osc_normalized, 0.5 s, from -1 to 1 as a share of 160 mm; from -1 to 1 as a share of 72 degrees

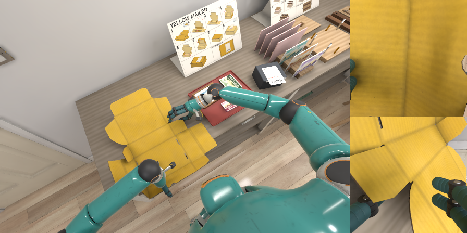R 532 -49 858, 17 82 -54, 12 53 84, 55, tips 0 -36 146, 12 36 147, -12 36 147. L 325 138 815, 2 -2 -100, -100 0 -2, 126, tips 0 73 146, 12 -73 147, -12 -73 147. Base. Camera 158 70 1609, 45 -15 -88, -48 -87 -11

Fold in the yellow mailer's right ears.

[-0.232, 0.318, 0.277, 0.041, -0.008, 0.014, 0.11, 0.000, 0.000, 0.000, 0.000, 0.000, 0.000, 0.000, 0.000, 0.000, -0.001, 0.001, -0.006, 0.000, 0.000, 0.000, -1.00, 0.000, 0.000, 0.000, 0.000, 0.000, 0.000, 0.000, 0.007, -0.005, 0.000, 0.000, 0.000]
